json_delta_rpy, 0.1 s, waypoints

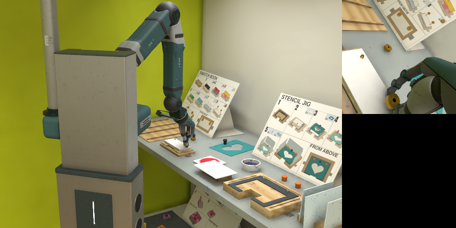R 447 -160 42, 0 0 -100, 91 -41 0, 1, tips 3 35 124, 28 58 126, 6 45 69. Base. Camera -1297 -591 683, 92 27 -27, 28 -96 0

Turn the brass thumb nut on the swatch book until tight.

{"arm": {"position": {"x": -0.2, "y": 0.1, "z": 0.4}, "rotation": {"roll": -0.1, "pitch": 0.1, "yaw": -0.6}, "grip": 0.00, "thumb": {"thumb_x": 11.0, "thumb_y": 7.0, "thumb_z": -1.0}, "index": {"index_x": -4.3, "index_y": -8.9, "index_z": -3.3}, "middle": {"middle_x": 0.0, "middle_y": 0.0, "middle_z": -0.8}}, "base": {"forward": -0.2, "left": 0.0, "turn_left": 0.0}}
